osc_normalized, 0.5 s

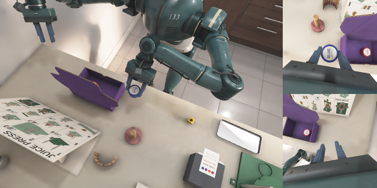R 501 -352 1064, 41 29 -86, 56 -83 -1, 33. L 464 83 991, 52 2 -86, 4 -100 0, 52. Base. Camera 714 274 1604, -37 -23 -90, -56 83 2

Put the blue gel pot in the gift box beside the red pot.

[0.000, 0.000, 0.000, 0.000, 0.000, 0.000, 0.41, 0.189, -0.658, -0.047, -0.004, -0.004, 0.053, 0.25, 0.000, 0.000, 0.000]
